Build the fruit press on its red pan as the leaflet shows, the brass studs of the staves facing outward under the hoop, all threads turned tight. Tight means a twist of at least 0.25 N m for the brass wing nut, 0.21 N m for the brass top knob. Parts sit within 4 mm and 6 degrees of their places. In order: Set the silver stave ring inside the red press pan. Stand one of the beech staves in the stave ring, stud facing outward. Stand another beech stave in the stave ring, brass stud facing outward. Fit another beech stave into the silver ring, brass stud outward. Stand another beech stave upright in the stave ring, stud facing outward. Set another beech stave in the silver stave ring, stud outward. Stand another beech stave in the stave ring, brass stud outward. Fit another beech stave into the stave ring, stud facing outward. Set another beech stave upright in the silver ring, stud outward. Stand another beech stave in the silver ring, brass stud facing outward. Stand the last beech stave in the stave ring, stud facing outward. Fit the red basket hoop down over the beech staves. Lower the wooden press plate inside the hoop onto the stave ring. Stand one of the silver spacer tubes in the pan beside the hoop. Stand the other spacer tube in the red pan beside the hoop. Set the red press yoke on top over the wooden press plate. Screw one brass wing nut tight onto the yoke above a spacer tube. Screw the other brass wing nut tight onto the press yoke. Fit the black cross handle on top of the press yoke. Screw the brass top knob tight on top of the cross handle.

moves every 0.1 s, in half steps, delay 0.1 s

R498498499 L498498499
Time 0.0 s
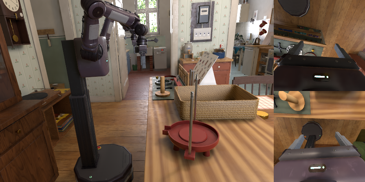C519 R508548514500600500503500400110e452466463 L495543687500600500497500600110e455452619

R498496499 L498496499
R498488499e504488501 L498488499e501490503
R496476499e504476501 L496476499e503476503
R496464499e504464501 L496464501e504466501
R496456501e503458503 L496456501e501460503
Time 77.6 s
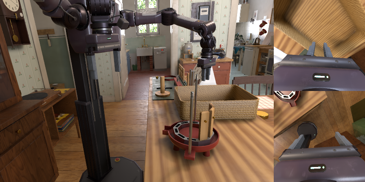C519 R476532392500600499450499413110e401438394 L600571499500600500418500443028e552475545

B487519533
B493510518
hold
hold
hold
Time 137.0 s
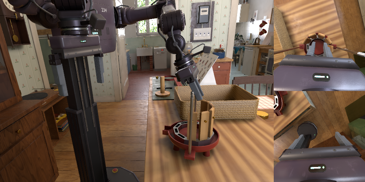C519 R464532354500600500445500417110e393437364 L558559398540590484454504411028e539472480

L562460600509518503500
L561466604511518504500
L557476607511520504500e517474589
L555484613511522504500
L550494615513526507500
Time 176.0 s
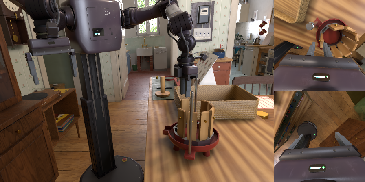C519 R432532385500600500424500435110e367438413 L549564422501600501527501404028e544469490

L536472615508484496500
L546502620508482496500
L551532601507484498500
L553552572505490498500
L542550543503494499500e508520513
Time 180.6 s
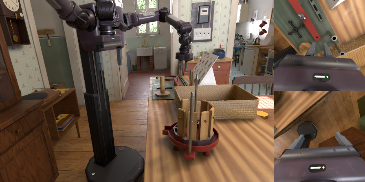C519 R471532427500600500445500416110e401438435 L583567557502599516575509434028e555466607

L546494622515468493500e491502533
L556494617516470491500e492500523
L567494611514472490500
L570492608514474490500
L561494611512478491500
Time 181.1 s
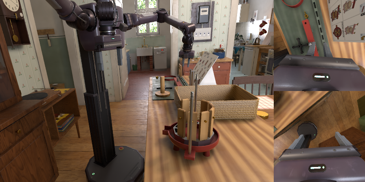C519 R471532427500600500445500416110e401438435 L598566589503596529591510460028e552466618

L548498615509482493500
L533502622509484493500e494506517
L524502625509488493500e487514529
L513504624506490494500e481528542
L504508627504490495500e478528543
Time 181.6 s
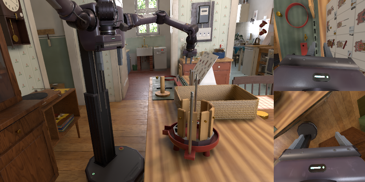C519 R472532427500600500445500416110e401438435 L612566622503592538597506477028e550469624

L499508627504492495500e477522541
L496508626506494496500e479520535
L492508624506494496500e481520529
Re507502498 L490508624504492495500e484520522
L489510621504492495500e487522512
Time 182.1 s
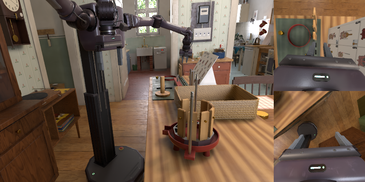C519 R472532427500600500445500416110e401438435 L612569657503591542599503485028e543476636

L486510618504494495500
L487510602503496497500
L489510579503496497500
L493514544
L495516520
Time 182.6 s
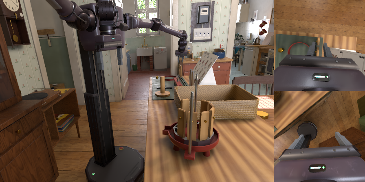C519 R472532427500600500445500416110e401438435 L610573687503589545600501491028e542481637

L496510505
hold
hold
hold
hold
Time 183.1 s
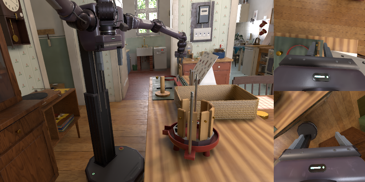C519 R472532427500600500445500416110e401438435 L610576690504589545600500491028e542483636

hold
L494496498
L494494498
hold
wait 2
L496512501
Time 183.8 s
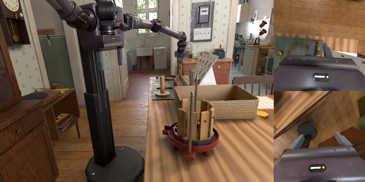C519 R472532427500600500445500416110e401438435 L609575690504589545600500491028e542483636

L495530502
L497538501
L498534499
L496518499
hold
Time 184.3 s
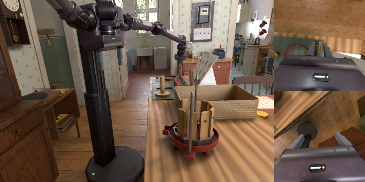C519 R472532427500600500445500416110e401438435 L610583690504589545600500491028e544489632

hold
L494496498
hold
L496498499500500500472
hold
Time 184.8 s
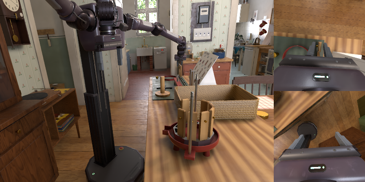C519 R472532427500600500445500416110e401438435 L609584691504589545600500491028e544490632

hold
hold
hold
hold
L496494499
